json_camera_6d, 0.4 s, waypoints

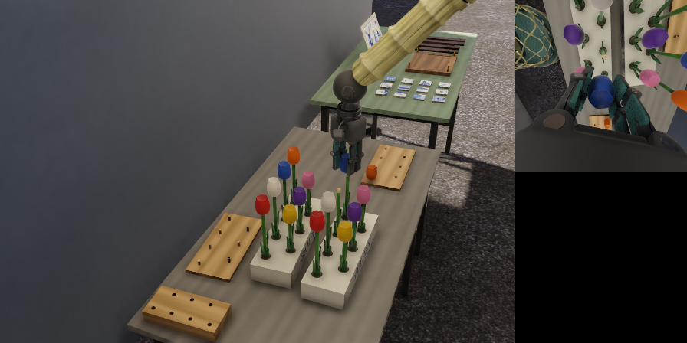R 247 -21 1436, 6 85 53, -69 -35 63, 36. Base. Camera 1043, -5 -85 -53
{"arm": {"position": [0.247, -0.021, 1.436], "rotation": [-0.717, 0.402, -0.569, -0.694, -0.348, 0.630], "gripper": 0.036}, "base": [0.000, 0.000, 0.000]}

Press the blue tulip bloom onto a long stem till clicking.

{"arm": {"position": [0.237, 0.004, 1.433], "rotation": [-0.718, 0.398, -0.571, -0.694, -0.348, 0.630], "gripper": 0.025}, "base": [0.000, 0.000, 0.000]}
